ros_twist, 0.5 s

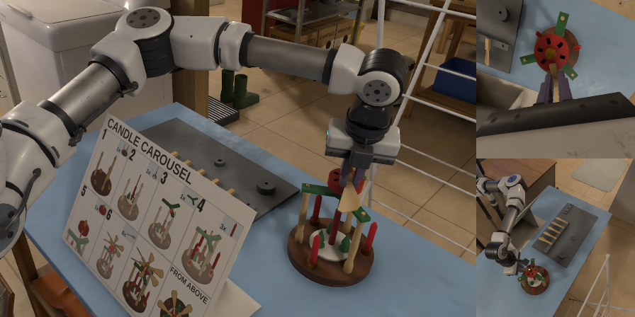R 789 -191 237, 18 13 -97, 56 -83 -1, 11. Base. Camera 199 -473 685, 60 57 -56, 71 -70 5

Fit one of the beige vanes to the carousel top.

twist: {linear: {x: 0.000, y: 0.000, z: -0.020}, angular: {x: 0.00, y: 0.00, z: 0.00}}
gripper: {position: 0.000}
cmd_vel: {linear: {x: 0.000, y: 0.000}, angular: {z: 0.000}}
